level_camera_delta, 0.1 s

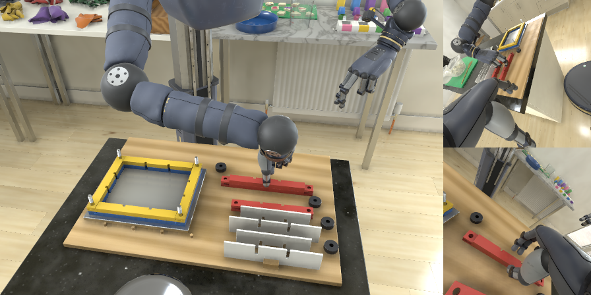R 98 580 623, 0 100 0, 17 0 99, 27, tips 15 25 124, 23 68 125, 6 68 125, -10 40 66, -22 39 60. L 348 489 830, 0 100 0, 86 0 52, 96, tips 15 12 123, 24 -105 124, 6 -106 125, -10 -40 67, -21 -39 60. Base. Camera 635, -1 62 78, 100 2 0

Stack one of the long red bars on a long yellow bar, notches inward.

R499514500500500500499t500500500i500499500m500500500r500500500l500500500 L500500500t500500500i500500500m500500500r500500500l500500500 B500500500
